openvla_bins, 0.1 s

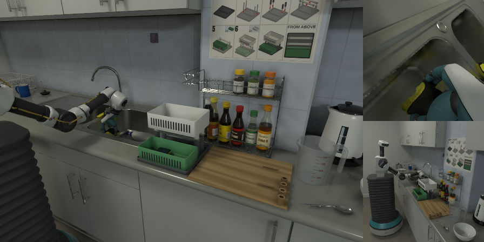R -411 72 1336, 15 91 38, -95 3 31, 47, tips 16 17 124, 23 79 125, 6 79 125, -10 41 58, -21 40 53. Base. Camera 1376, -1 -92 -38

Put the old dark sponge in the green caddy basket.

146 119 121 137 140 131 86 128 127 128 128 128 128 128 129 128 128 128 128 128 128 128 128 128 128
